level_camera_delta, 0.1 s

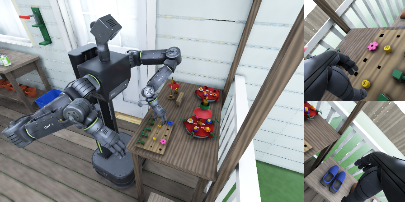R -150 525 368, 0 100 0, 95 0 -33, 81, tips 13 -10 103, 18 89 104, 3 90 105, -11 90 102, -24 88 86. L 46 713 688, 4 100 -4, -75 6 66, 41, tips 13 -13 105, 20 -66 105, 5 -66 105, -8 -34 55, -18 -33 50. Base. Camera 774, 0 62 78, 100 0 0

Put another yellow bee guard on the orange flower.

R500500500500500500500t500500500i500500500r500500500 L500518499500500500491t500495500i500505500m500505500l500500500 B500500500
